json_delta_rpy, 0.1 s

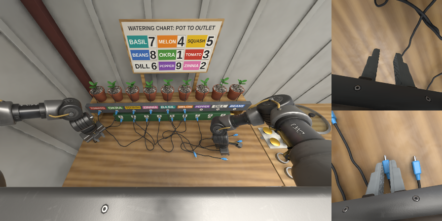R 373 -403 23, -6 -48 -88, -99 14 0, 12. L 418 408 132, 7 8 -99, 78 -63 0, 27. Base. Head 0 52. Camera 126 0 780, 62 0 -79, 0 -100 0

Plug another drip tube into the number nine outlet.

{"right": {"position": {"x": 0.1, "y": 0.2, "z": 16.1}, "rotation": {"roll": 0.3, "pitch": 0.0, "yaw": 0.0}, "grip": 0.00}}
